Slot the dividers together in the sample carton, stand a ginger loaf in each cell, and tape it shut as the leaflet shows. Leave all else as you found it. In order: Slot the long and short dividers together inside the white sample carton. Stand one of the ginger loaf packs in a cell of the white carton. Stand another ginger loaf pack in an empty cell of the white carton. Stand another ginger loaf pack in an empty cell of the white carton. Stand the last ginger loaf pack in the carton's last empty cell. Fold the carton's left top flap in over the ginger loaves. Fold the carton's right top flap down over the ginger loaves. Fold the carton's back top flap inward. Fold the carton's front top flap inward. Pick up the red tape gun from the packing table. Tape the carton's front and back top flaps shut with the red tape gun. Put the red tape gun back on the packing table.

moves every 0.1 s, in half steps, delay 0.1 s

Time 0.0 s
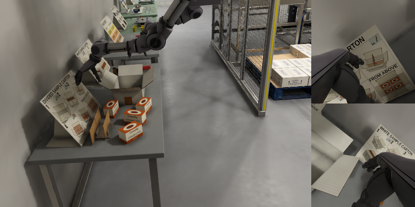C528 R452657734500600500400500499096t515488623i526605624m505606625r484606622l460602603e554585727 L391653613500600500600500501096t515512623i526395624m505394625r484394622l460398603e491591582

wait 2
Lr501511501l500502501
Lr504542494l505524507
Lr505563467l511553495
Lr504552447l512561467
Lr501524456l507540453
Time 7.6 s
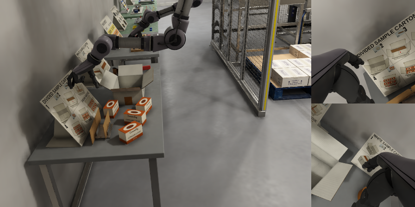C528 R452639734500600500400500499096t515488623i526605624m505606625r489540566l473537560e554567727 L404631546491600500600509498096t515512623i526395624m505394625r489460566l473463560e512586559

Rt500501500i500499500m500499500 Lt500499500i500501500m500501500
R500500520t500504501i500496501m500496500 Lt500496501i500504501m500504500
R501498548t500507501i499493501m500493500 Lt500493501i499507501m500508500
R499498567t500509501i499491501m500490500 L499500502500498500500t500491501i499509501m500510500
R499500570t500510501i499490500m500489500 Lt500490500i499510500m500511500
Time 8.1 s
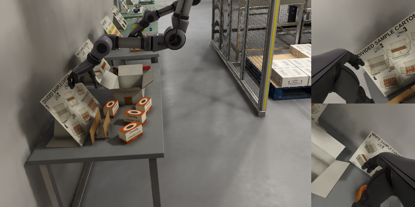C528 R452639741500600500400500499092t515493624i525600626m505601625r489540566l473537560e553564730 L404631546491600500600509498092t515507624i525400626m505399625r489460566l473463560e512586559

R499498547t500511500i499490500m500489500 Lt500489500i499510500m500511500
R500498520t500511500i499490500m500489500 Lt500489500i499510500m500511500
Rt500511500i499490500m500489500 Lt500489500i499510500m500511500
Rt500511500i499489500m500489500 Lt500489500i499511500m500511500
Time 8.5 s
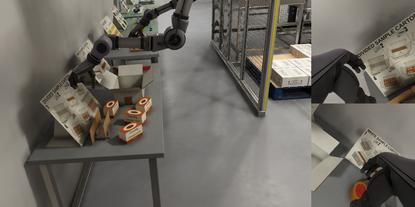C528 R452639749500600500400500499066t515506624i524587626m505587625r489540566l473537560e550560735 L404631546491600500600509499065t515494624i524413626m505413625r489460566l473463560e512586559

Rt500511500i499490500m500489500 Lt500488500i499511500m500511500
R500502500t500510500i499489500m500489500 Lt500490500i499511500m500511500
R500508500t500509500i499489500m500489500e501508498 L500508500t500490500i499511500m500511500e500508500
R500520500t500509500i499494500m500495500e500520500 L500520500t500491500i499506500m500505500e500518500
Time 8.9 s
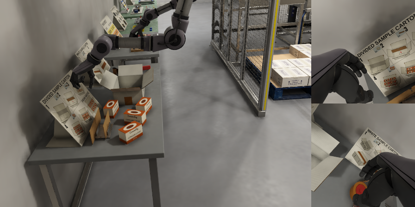C528 R452639749500600500400500499040t515519625i523573626m505573625r489540566l473537560e550560735 L404631546491600500600509499039t515481624i523427626m505427625r489460566l473463560e512586559

R501530498t500503500i500495500m500495500e502530501 L500530500t500498500i500505500m500505500e500532500
R500540500t500504500e500540500 L500540500t500497500e500540500
R500548500t500503499i500496499m500498499e498548496 L500548500i500503499m500502499e500542500
R500552500t501511497i500494498m500495498r500500498l500500498e498550493 L500552500t500490498i500506498m500505498r500500498l500500498e500542500
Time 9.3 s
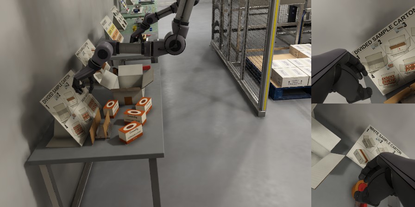C528 R452647749500600500400500499027t515525625i522567626m505567625r489540566l473537560e550566735 L404639546491600500600509499027t515475624i522433626m505433625r489460566l473463560e512592559

R500546500t500502500i500500499m500499500r500501500l500500499e500546497 L501546498t500498500i500500499m500501500r500499500l500500499e500540500
R500540500t500503500i500499500m500498500r500500499e500540500 L500540500t500497499i500501500m500501500r500500499e500540500
R500542500t500506499i500497500m500497500r500500498l500501498e500542500 L500542500t500503501i500497501m500498501r500500501l500500501e500542500
R500542500t499498501i500502501m500501501r500500501l500500501e500542500 L500540500e500542500
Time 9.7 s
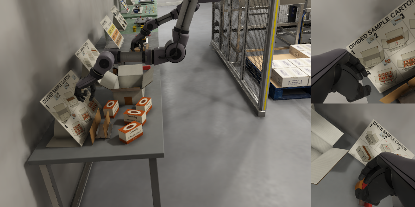C528 R452657749500600500400500499020t516530624i522564625m505565625r489540565l473537559e550576734 L404649546491600500600509499020t515470624i522435625m505435625r489460565l473463559e512601559

R500542500m500502501e500542500 L500542500e500542500
R500540500r500500502e500540500 L500542500e500540500
R500542500t500497500e500542500 L500542500e500540500
R500540500e500542500 L500540500e500542500
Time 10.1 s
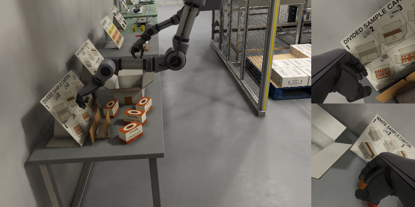C528 R452666749500600500400500499023t515528625i522566625m505566625r489540566l473537560e550586734 L404659546491600500600509499023t515472624i522434625m505434625r489460566l473463560e512610559

R500540500e502540501 L500538500e500542500
R500538500e502538501 L500538500e500540500
R500542500e500542500 L500542500e500540500
R500540500e500540500 L500542500e500540500
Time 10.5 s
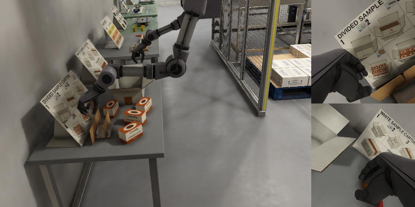C528 R452675749500600500400500499024t515527624i522566625m505566625r489540566l473537560e550595734 L404667546491600500600509499023t515472624i522434625m505434625r489460566l473463560e512619559

R500540500e502540501 L500540500e500542500
R500530500e502534507 L500530500e500542500
R500520500e503522510 L500520500e500532500
hold
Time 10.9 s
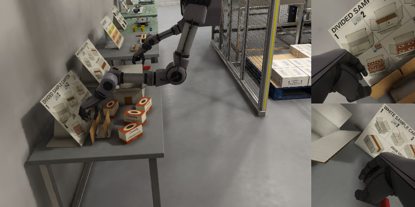C528 R452683749500600500400500499024t515527624i522566625m505566625r489540566l473537560e550603734 L404675546491600500600509499023t515473624i522434625m505434625r489460566l473463560e512628559

hold
hold
hold
hold
L496526502500502500500
